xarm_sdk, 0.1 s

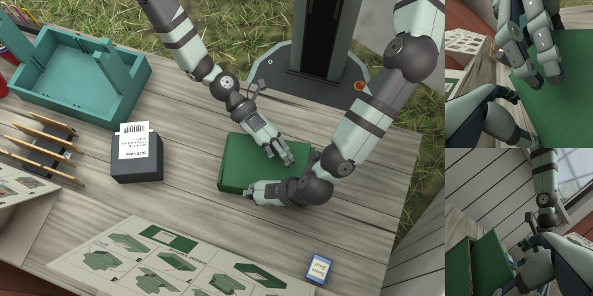R 520 42 110, 29 48 -83, 43 70 56, 81, tips 18 -26 96, 18 85 105, 3 86 105, -8 33 56. L 616 48 64, -3 -1 -100, -21 98 0, 70, tips 12 2 105, 19 -81 105, 6 -80 105, -8 -33 55. Base. Camera 880 149 1111, -30 -22 -93, -36 93 -10
right.set_servo_cartesian([519.7, 41.8, 110.1, 145.9, -0.3, 148.5])
right.set_gripper_position(850)
right.move_thumb(18.3, -25.8, 96.2)
right.move_index(17.9, 85.1, 105.4)
right.move_middle(2.9, 85.5, 105.3)
right.move_ring(-8.4, 33.0, 55.9)
left.set_servo_cartesian([615.6, 48.3, 64.4, -180.0, -1.7, -167.8])
left.set_gripper_position(737)
left.move_thumb(12.1, 2.0, 104.8)
left.move_index(18.5, -80.8, 105.0)
left.move_middle(5.6, -80.2, 105.4)
left.move_ring(-8.2, -33.4, 55.4)
base.move(0.0, 0.0, 0.0)

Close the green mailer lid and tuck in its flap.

right.set_servo_cartesian([524.5, 41.0, 108.8, 145.1, 0.2, 149.0])
right.move_thumb(8.9, -24.2, 97.0)
right.move_middle(3.0, 85.2, 105.6)
right.move_ring(-8.4, 33.5, 56.3)
left.set_servo_cartesian([611.6, 46.2, 64.0, -179.9, -2.1, -168.7])
left.set_gripper_position(745)
left.move_thumb(14.2, 2.6, 105.0)
left.move_index(23.7, -80.8, 105.1)
left.move_middle(5.6, -80.3, 105.4)
left.move_ring(-8.2, -33.3, 55.3)
base.move(-0.1, 0.0, 0.0)
